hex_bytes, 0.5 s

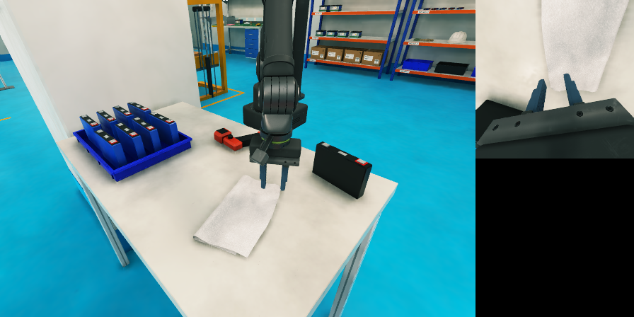R 73 380 470, 0 100 0, -98 0 21, 37. Camera 430, -2 54 84, 100 4 0

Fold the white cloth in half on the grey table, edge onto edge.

B05882812812800C4FB38
